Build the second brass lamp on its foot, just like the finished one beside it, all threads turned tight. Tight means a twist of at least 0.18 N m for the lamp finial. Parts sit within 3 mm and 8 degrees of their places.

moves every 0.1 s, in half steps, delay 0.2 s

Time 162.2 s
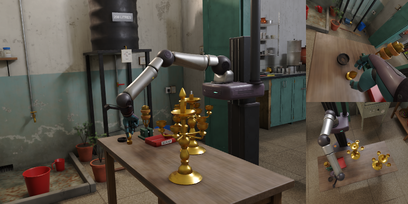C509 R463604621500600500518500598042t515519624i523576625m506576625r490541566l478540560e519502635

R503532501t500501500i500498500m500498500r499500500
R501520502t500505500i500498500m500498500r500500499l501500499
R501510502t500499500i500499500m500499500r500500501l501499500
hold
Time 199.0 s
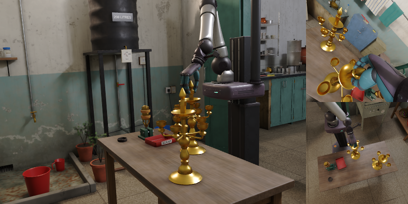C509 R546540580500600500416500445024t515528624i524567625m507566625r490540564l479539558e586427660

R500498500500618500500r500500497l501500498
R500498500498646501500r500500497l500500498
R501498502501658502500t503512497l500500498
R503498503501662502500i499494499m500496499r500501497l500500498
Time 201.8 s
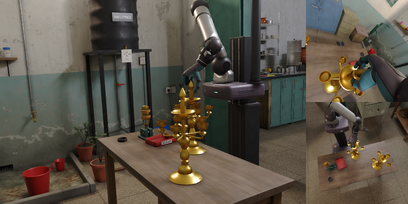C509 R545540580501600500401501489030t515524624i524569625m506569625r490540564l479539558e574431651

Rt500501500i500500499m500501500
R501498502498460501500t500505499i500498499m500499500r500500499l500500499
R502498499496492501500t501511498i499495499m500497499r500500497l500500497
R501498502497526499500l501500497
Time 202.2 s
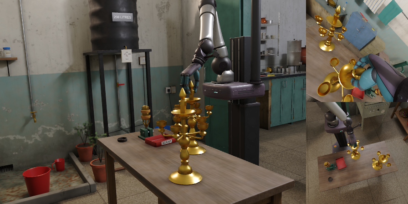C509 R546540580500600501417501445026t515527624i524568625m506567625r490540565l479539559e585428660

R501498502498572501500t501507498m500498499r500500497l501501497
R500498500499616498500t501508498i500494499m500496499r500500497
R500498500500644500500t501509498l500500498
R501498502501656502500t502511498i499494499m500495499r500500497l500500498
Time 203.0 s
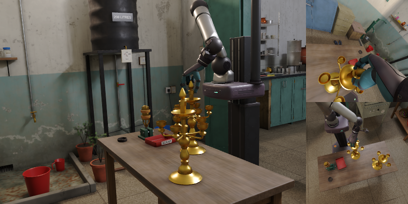C509 R546540580500600498419501558023t513527624i524565626m507565625r490540558l479540553e566436641

R501500504504662499500t505514497r500501499
R501498502504640499500
hold
R501498504502524499500t502508498i499497499m500498499
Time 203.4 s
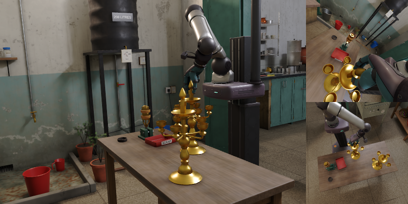C509 R546540580499600500486500599023t515527624i524566625m506565624r490541557l478541551e558444629

R499498504500448500500t500501500i500499500m500499500
R499500504497392499500t500498500i500501500m500502500
R499498504498358501500t499497500i500503500m500504500
R501498504500342500500t499497500i500503500m500504500
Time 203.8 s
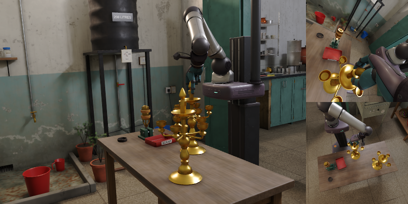C509 R546540580500600499464501593027t515525624i524567625m506566625r490541557l478541551e559443630

R503498503501338502500i500503500
R503498503501336502500
R501498504501336502500i500502500m500501500r500499502l500500503
R501498504501336502500t501506500i500495500m501496501r500499509l501498508
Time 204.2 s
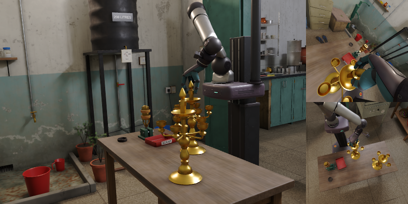C509 R546540580501600499406501534032t514523624i524570625m506570625r490541557l478541551e567435642

R503498503501338502500i500495500
R504498505501360502500t501501500i500495500m500496500
R502498506499408503500t500504499i500500499m500500499l500500501
R501498504498456501500t500509498i499498499m500499499r500500498l500500498
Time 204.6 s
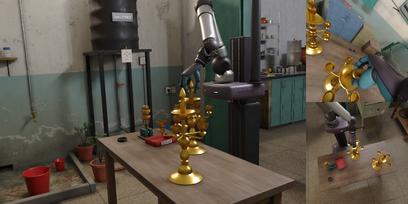C509 R546540580501600501408501462026t516525625i524567626m506566626r490540565l479539559e581428658

R502498499498490501500t500514496i499494498m500496498r500500497
R500498500498522501500t500512497l501500497
R500498500498568501500t500512497i499492498m500494498r500500497
R500498500497612499500t501512497l501501498
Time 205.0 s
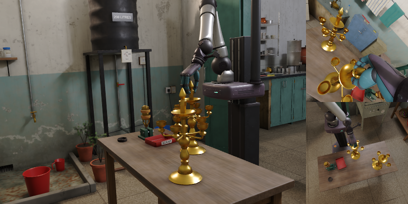C509 R546540580500600500414500449023t515528624i524567625m506566625r490540563l479539556e584428660

R500498500500642500500r500500497l500500498
R501498502500656500500t503513497r500500497l500500498
R501498502503660501500
R501498504503662501500t504514496i500495499r499501497l500501498
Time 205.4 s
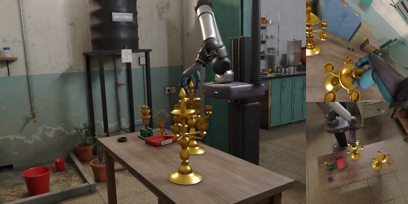C509 R546540580501600499400501507023t513527624i523566625m507565625r491540560l479539554e572432650

R501498504503662501500
R501498504503662501500
R501498504504662499500t505514496r500501499l500501499
R501498502504644499500
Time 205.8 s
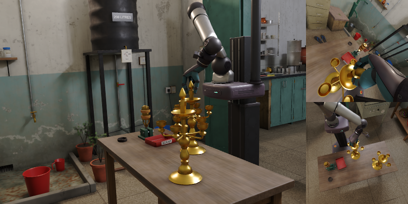C509 R546540580500600498448501586023t514528624i524566625m507565625r490541557l479540552e562440634

hold
R499498504502532499500t502508498i499496499m500497499
R499498504500456500500t500501500i500499500m500499500
R499498504500398500500t500498500i500502500m500502500
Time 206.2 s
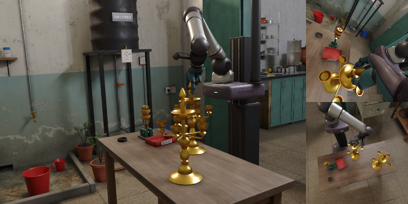C509 R546540580500600500494500600023t515527624i524566625m507565625r490542556l478541551e557445628

R499498504500360500500t500496500i500504500m500504500
R501498504500344500500i500504500m500504500
R501498504500338500500
R501496504501336502500t500499500r500499502l500499502
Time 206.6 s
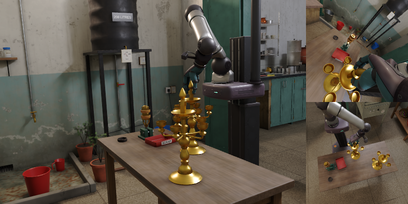C509 R546540580500600499439501579031t515523624i524570625m507569625r490542556l478541551e561440634

R501498504501336502500m500501500r500499504l500499504
R503498503501336502500t500505500i500495500m500496500r500499509l501498508
R503498503501338502500
R504498505501356502500t501500500i500495500m500496500
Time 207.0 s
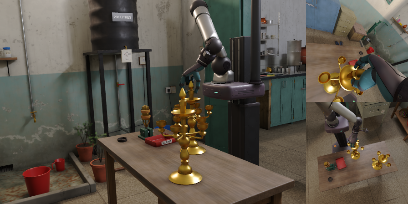C509 R545540580501600500400501494029t515524624i524568625m507568625r490540563l479539558e572432650

R502498506499402503500t500503500i499500500m500501500r500500501
R501498504498450501500t500508498i499498499m500499499r500500498l500501498
R503498501497488499500t501513497i499495498m499496498r500500497l501500497
R501498502497518499500t501509498i500495499m500497499r500500497l501500497
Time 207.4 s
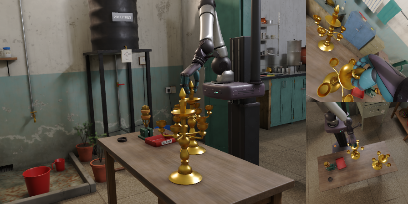C509 R546540580500600501416500446025t515527624i524567625m507567625r490540565l479539559e584428660

R500498500497564499500t500508498i500494499m500496499r500500497l501500497
R500498500498608501500r500500497
R500498500500640500500r500500497l500500498
R501498502501654502500t503510498i499494499m500495499r500500497l500500498
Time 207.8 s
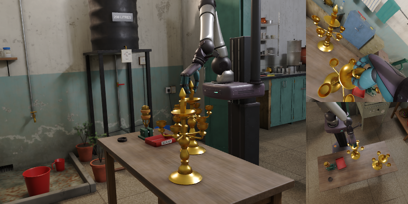C509 R546540580501600499406501466024t514528624i524566625m506566624r490540561l479539555e581429657

R503498501503660501500t504513497l500500498
R503498503503662501500t505514497r500501498l500501498
R503500503504664501500i499495498
R503500503504664501500r499501498l500501499
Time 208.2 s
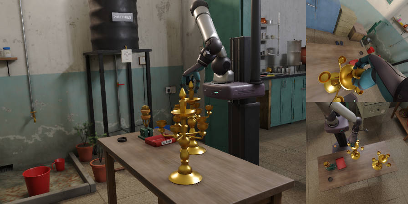C509 R546540580501600498411501546023t513527624i524565625m507565625r490540558l479540553e566435641

R501500502504662499500r499501499l500501499
R501498502502648499500
R501498502502606499500
Rt505513497m499495498r500502499l500501499
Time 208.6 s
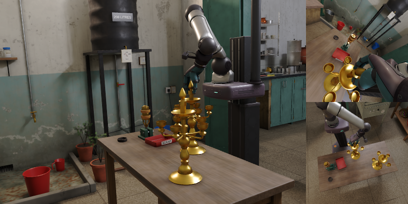C509 R546540580500600499475501597023t513528624i524566625m507565625r490541557l478541552e558443630

hold
Rt507513497i498494499
R499498504500504500500
hold
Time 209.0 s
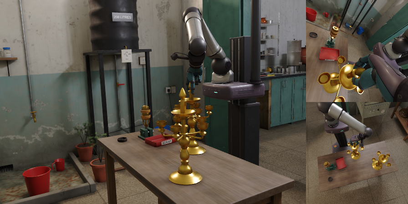C509 R546540580500600500500500600023t513528624i524566625m506565625r490543556l478542551e556445628

Rt504509498i499495499m500497499
Rt501502500i500499500m500499500
Rt500499500i500502500m500502500
Rt500497500i500504500m500504500
Rt501496500i500505500m500505500
Rm500503500
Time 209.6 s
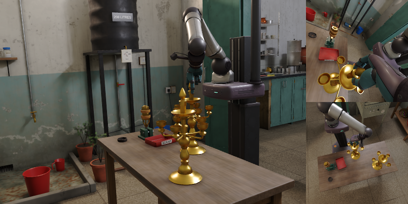C509 R546540580500600500501500600027t512525624i524568626m506567625r490543556l478542551e556445628

Rr500499501l500500501
Rt501499500r500498504l500498504
Rm500501501r500499503l500499503
Rt501500500r500499506l501499504
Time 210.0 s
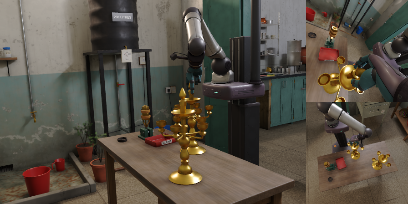C509 R546540580500600500501500600033t513523624i524571626m506570625r490542557l478541552e556445628

Rt501500500l500500503
Rr500500504l501498504
Rr500500502
Rr500500502l501499503
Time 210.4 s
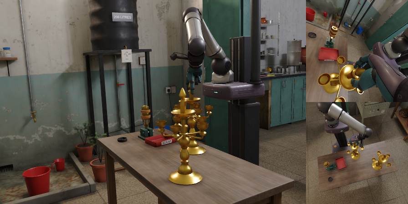C509 R546540580500600500501500600034t514522624i524571626m506571626r490541563l478540557e556445628

hold
R501498504500486500500r500499501
R501498504500446500500r500499501
R501498504500400500500
R503498503498366501500
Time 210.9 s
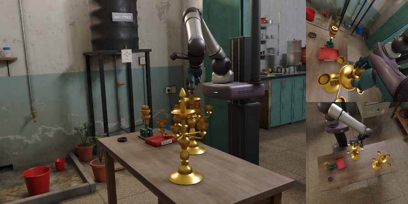C509 R546540580500600500494500600034t515522624i524571626m506571626r490540566l479539560e557445628

R501498504500350500500
R501498502501346502500
R501498502501358502500
R503498503501398502500
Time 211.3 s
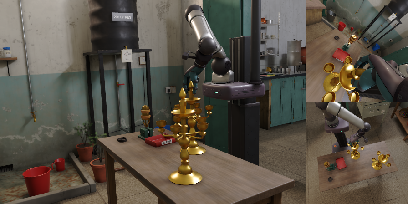C509 R546540580500600499437501577034t515522624i524571626m506571626r490540566l479539560e563439636

hold
hold
Rt500508500i500494500m501491500
R501498502t500511500m501489500
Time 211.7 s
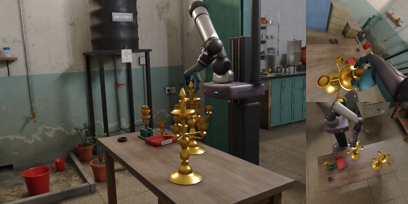C509 R546540580500600500406500533034t515522624i524571626m506571626r490540566l479539560e568434643

Rt500505500i500494500m500494500
Rt501499500i500493500m500499499
Rt501510497i499495498m499493497r500500499l500500499
Rt502523493i498491497m499488495r500500497l501500497
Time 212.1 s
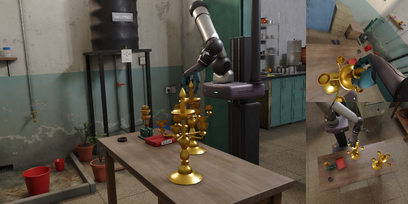C509 R546540580500600500406500533024t515526625i524565626m506565626r490540566l479539560e568434643

Rt502525492i498490496m499487495
Rr500500497l501501497
R501498504500508500500r500500497l501500497
R501498502500532500500r500500497l500500498
R501498502500560500500r500500497l500500498
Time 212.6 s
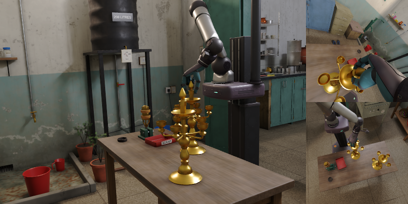C509 R546540580500600500406500534022t514528624i524565625m506564626r490540561l479539555e568434643

R501498502500580500500t503525491i498488496m500487494r500501497l500500498
R501498504500590500500t506528490i498487496m500485494l500501498
R501498504500594500500t508531488i497486495m500483492r500501498l500501498
R501498504500594500500
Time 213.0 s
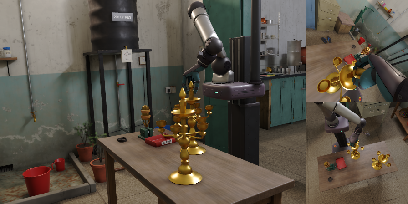C509 R546540580500600500423500564021t511528624i525564625m506564626r490541558l479540553e564438637

R501498504500594500500r500501499l500501499
R503498503500594500500t511532487l500501499
R503498503500594500500
R503498503500586500500t514532488r499501499l500501499
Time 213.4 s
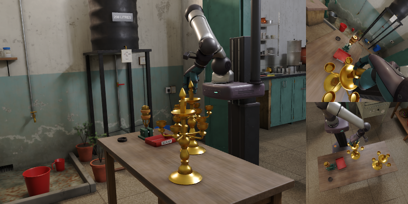C509 R546540580500600500463500593021t508529624i524563625m508565626r490542557l478541551e559443630

R503498503500562500500
hold
Rt516532488m497482492r500501500
hold
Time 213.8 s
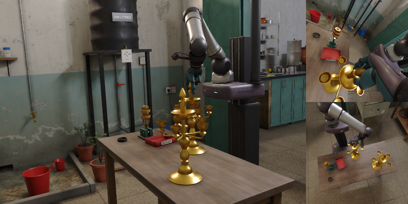C509 R546540580499600500499500600020t508529624i524563625m508565626r490542556l478542551e557445628

Rt517532487
hold
Rt512521493i498490497m500489495
Rt503505499i499497499m500498499
Rt500498500i500501500m500502500
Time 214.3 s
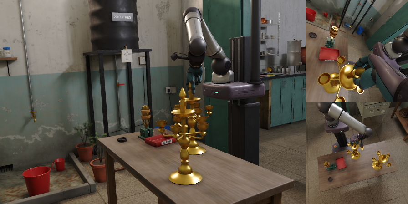C509 R546540580499600500500500600020t509529624i525564625m505563625r490543556l478542551e556445628

Rt500497500i500504500m500504500
Rt501493500i500507500m500507500r500499501l500500501
Rt505493500i499508500m501507500r500498503l500498504
Rt505496500i499503500m501504499r500497504l500499503
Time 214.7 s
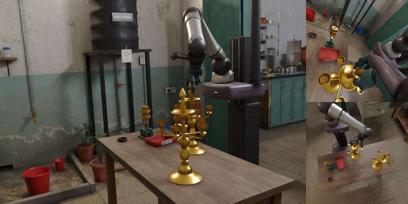C509 R546540580499600500501500600032t509523624i525570625m505569626r490542557l478542551e556445628

Rt504500500m501501499r500499506l501499504
Rt503502500m501500500l500500503
Rr500500504l500500503
hold
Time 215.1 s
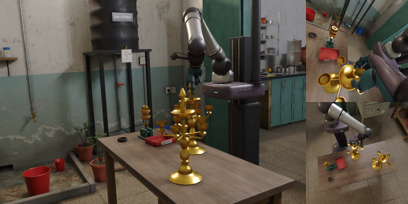C509 R546540580499600500501500600035t514521624i524572625m506572625r490541563l478540556e556445628

Rr500500502l501500501
Rl501500501
Rr500500501
Rl500499501
R501494504t500499500i500501500m500501500
R501482504
R501464504t500496500i500503500m500503500l501499501
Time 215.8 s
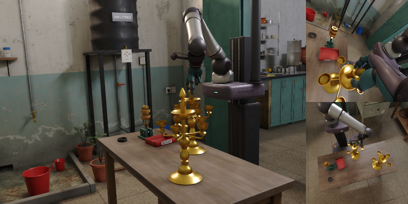C509 R546540580499600500501500600035t515522624i524572625m507572625r490540566l478540559e556445628

R501440502
R501420504t500495500i500504500m500504500
R504408505
R508408512501496502500t500495500i500505500m500505500
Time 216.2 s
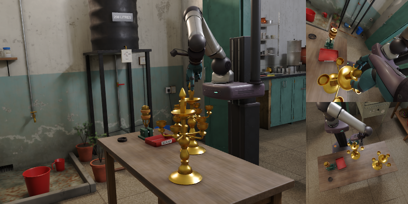C509 R546531580499600500501500600044t515517624i524576625m507576625r490540566l479539560e559443630

R520414527501488508500
R532424544499480515500t500495500i500505500m500505500
R549434566499470522500
R561444582497462527500t501496500i500504500m500504500
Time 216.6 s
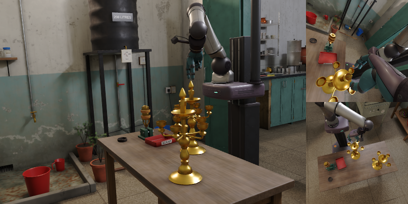C509 R548520582496600500496500600053t514513624i524580625m507581625r490540566l479539560e566437636

R567452589495458527500
R562460584495460527500t500498500i500503500m500502500
R550470569497470520500
R534480549497478516500
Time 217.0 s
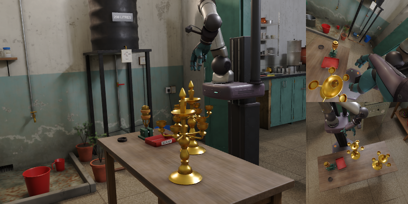C509 R557511594483598495476501597060t515509624i524584625m507584625r490540566l479539560e587427651

R519488529
hold
hold
hold
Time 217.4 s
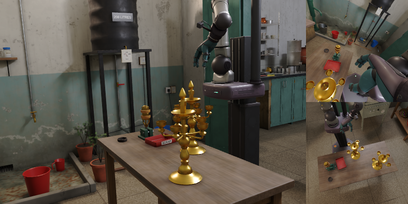C509 R561509600477597492467500594061t515509624i524585625m507585625r490540566l479539560e602426658

hold
hold
hold
hold
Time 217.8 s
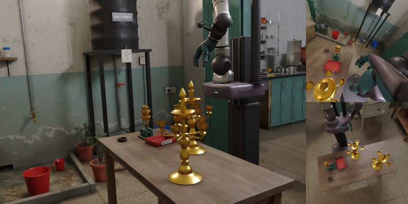C509 R561509600477597492467500594061t515509624i524585625m507585625r490540566l479539560e602426659

hold
hold
hold
hold
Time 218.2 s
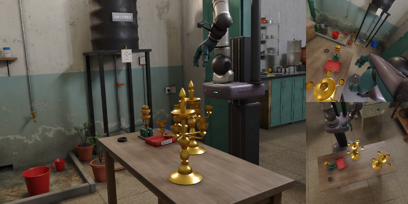C509 R561509600477597492467500594061t515509624i524585625m507585625r490540566l479539560e602426659

done
